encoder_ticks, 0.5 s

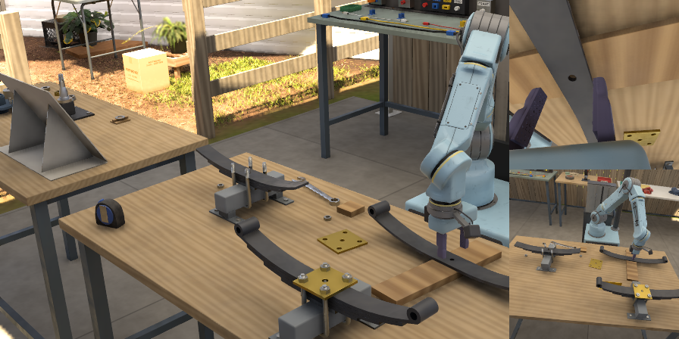R joints -46 33 -21 104 3 53 98, 490 255 53, 0 0 -100, 100 -9 0, 56. Torso joints 475. Camera 1645 1115 824, -57 -73 -37, -77 64 -7
1526,2426,1806,3235,2078,2648,3158,56,475

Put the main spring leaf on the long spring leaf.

1526,2446,1811,3258,2105,2597,3169,56,475
